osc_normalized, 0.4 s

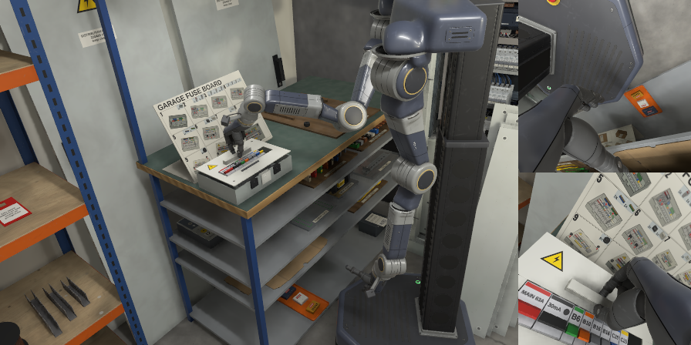R 578 -9 953, -3 2 -100, 83 -56 -3, 3, tips 15 35 124, 16 60 125, 7 45 63, -10 43 56, -22 42 51. L 171 93 512, 72 -58 -38, 49 6 87, 96, tips 15 12 123, 21 -106 124, 4 -106 125, -13 -107 122, -28 -104 102. Base. Camera 162 1231 1616, 23 -84 -50, -97 -21 -10

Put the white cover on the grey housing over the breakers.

[-0.003, 0.002, -0.048, 0.000, 0.000, 0.000, 1.00, 0.000, 0.000, 0.000, 0.000, 0.000, 0.000, 0.000, 0.000, 0.000, 0.000, 0.000, 0.000, 0.000, 0.000, 0.000, 0.000, 0.000, 0.000, 0.000, 0.000, 0.000, -1.00, 0.000, 0.000, 0.000, 0.000, 0.000, 0.000, 0.000, 0.000, 0.000, 0.000, 0.000, 0.000, 0.000, 0.000, 0.000, 0.000, 0.000, 0.000]
